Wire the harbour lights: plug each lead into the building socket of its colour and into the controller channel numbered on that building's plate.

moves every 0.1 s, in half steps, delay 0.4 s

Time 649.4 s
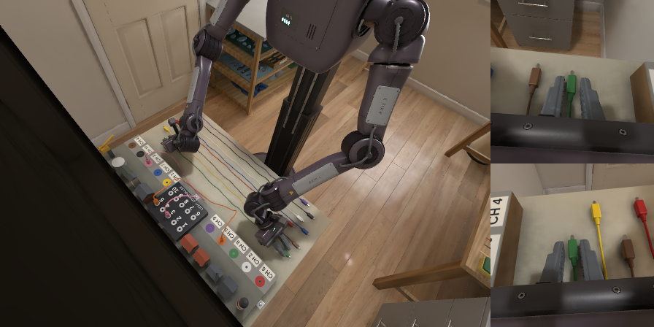C556 R433708410443562554569500572019e479619452 L559708292558561446432500427019e595618344

hold
hold
R503502501499498498481 L501502502500500500481
hold
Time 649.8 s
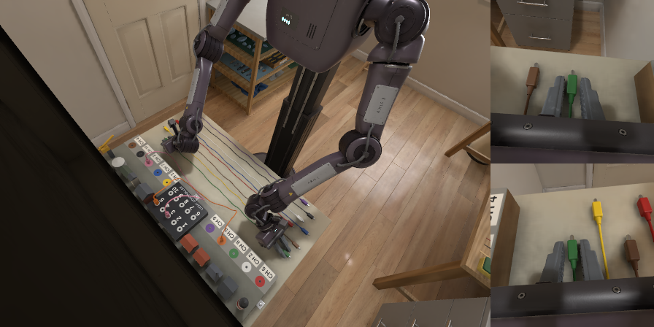C556 R432710411443561554569501572019e479619450 L559710291558561446431500427019e593618344

hold
R503502501500500500500
hold
hold
hold
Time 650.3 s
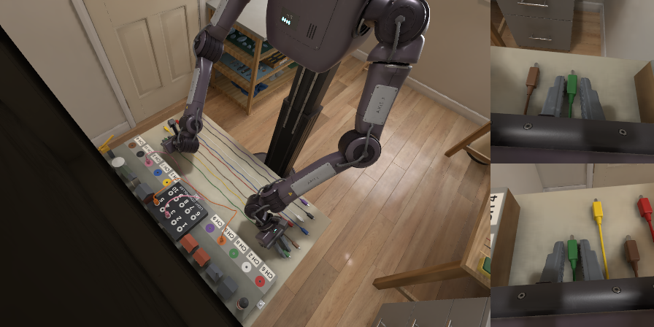C556 R432710411443562554568500573018e479619450 L559710291558561446432500427019e593618344

hold
R502498499 L501498502
R505490498 L501488502501500502500
R513466490494500496500 L496464506499500507500
R524442480488498492500 L494442511497500512500
R538424467477496488500 L488424517491502524500
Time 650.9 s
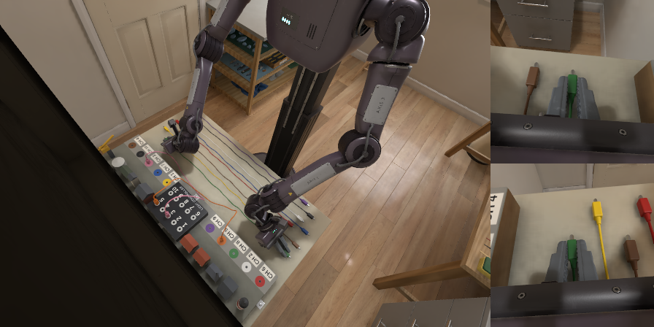C556 R432710411442561554569500573011e479619450 L559710291558561446432500427011e593618344

R548416456467494484500 L480412520487502534500
R551408438454494486500 L471406518487502545500
R550404421444498488500 L459404512487502554500
R544410408438504493500 L449410503487502559500
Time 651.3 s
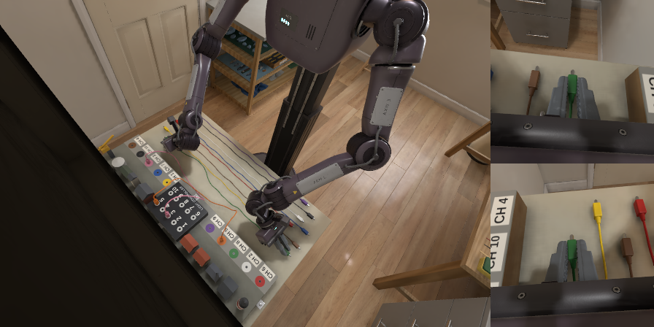C556 R435703408444566550568501573011e477619457 L558703292554564445431496427011e601617342

R538420399436508500500 L442420498488502560500
R536442394438516504500 L439442497490502561500
R535466392439522506500 L438464495495502562500e529484500
R536484394442526507500 L438484495501502561500e524504520
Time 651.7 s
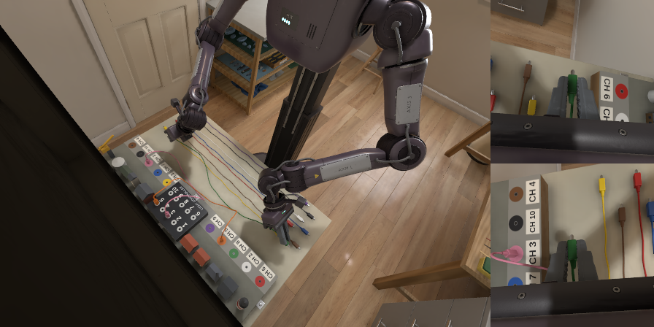C556 R446683394451584522566519572011e480621471 L551683296530572438437466430011e619611339

R535494397443532506500 L438494495506500561500e519514529
R535500397446536502500 L439498497516496559500e510526537
R535500398450538496500 L439502497526492557500e500538544
R531504403451538485500 L442508493536490550500
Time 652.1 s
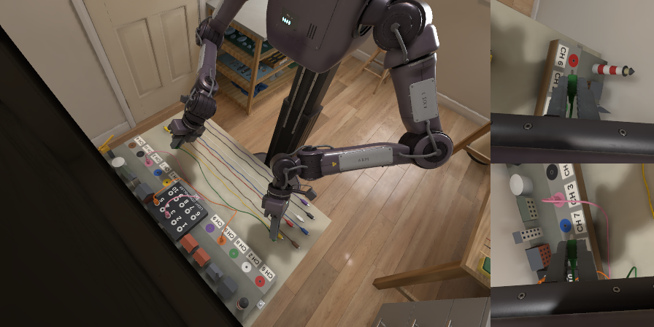C556 R454670371449585487572550547011e478620468 L538670295494574433459437434011e628604337

R521510411454536477500e570526440 L448516491542488540500
R511520432458532466500e581532466 L456530489548488533500
R499528450460526459500 L465542490553488529500
R494534472464518455500 L477548493552486523500
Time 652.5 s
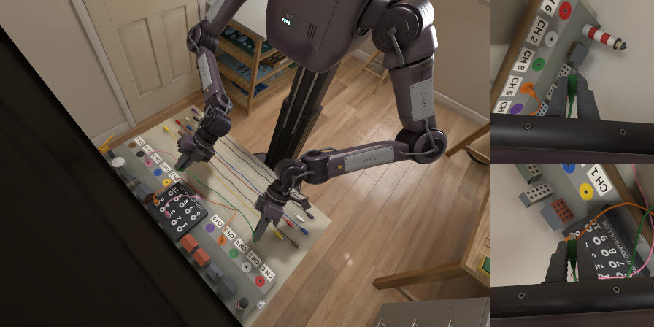C556 R462670347442575469578562503011e474616451 L524669293463571440492434426011e630610345

R493538490470512452500 L488552497549488517500
R495536502476508461500 L496548500541492512500
R499534507484504474500 L499544503528494509500
R501524506492500486500 L502534504515496504500
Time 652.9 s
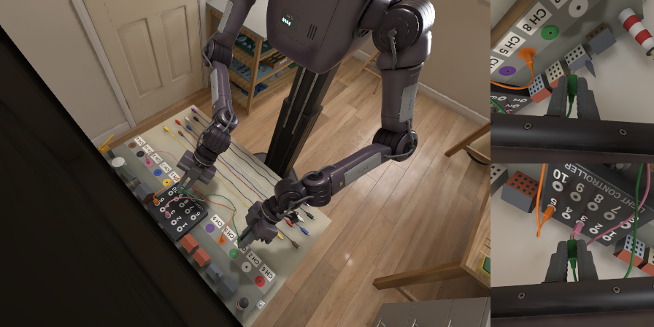C556 R464674330451576458586536465011e490622442 L514676290448576463515465407011e620619352

R502512504 L502520504
R500506504499500498500
L501500502
hold
